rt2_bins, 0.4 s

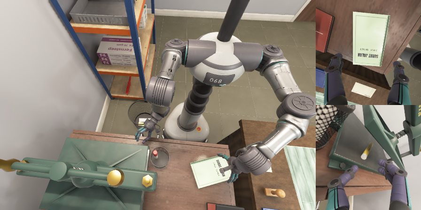R 352 -305 39, 83 -49 -28, -5 -55 83, 34, tips 0 -24 96, 8 22 97, -8 21 96. L 433 48 74, 5 -11 -99, -94 -34 -1, 83, tips 0 50 96, 8 -49 97, -8 -49 97. Camera 504 -200 700, -46 -6 -89, -10 99 -1

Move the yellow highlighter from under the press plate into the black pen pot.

0 130 127 129 183 124 106 158 128 129 128 128 128 128 128 128 129 128 128 128 128 128 128 0 128 128 128 128 128 128 128 128 128
